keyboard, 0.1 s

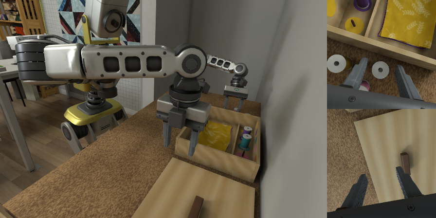R 52 274 351, 0 100 0, 89 0 -45, 55. L 357 383 781, -18 88 -43, -93 -1 37, 53. Base. Camera 1241, 2 44 90, 100 -5 0

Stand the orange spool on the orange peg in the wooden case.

L> f3
